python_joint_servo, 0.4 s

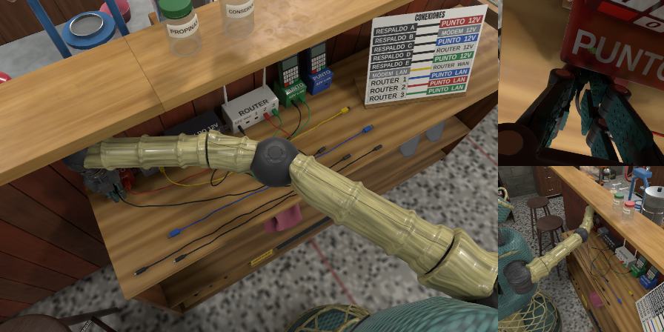R joints 91 -14 83 39 -84 -87 59, 886 298 47, 0 0 -100, -11 -99 0, 13. Torso joints 527. Base. Camera 293 189 958, 40 -26 -88, -59 -81 -3
arm.servo_j([1.597, -0.246, 1.450, 0.678, -1.460, -1.513, 1.025])
arm.gripper.move(0.013)
torso.move(0.527)
base.move(0.000, 0.000, 0.000)

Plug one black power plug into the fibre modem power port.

arm.servo_j([1.577, -0.238, 1.495, 0.693, -1.508, -1.530, 1.036])
arm.gripper.move(0.021)
torso.move(0.537)
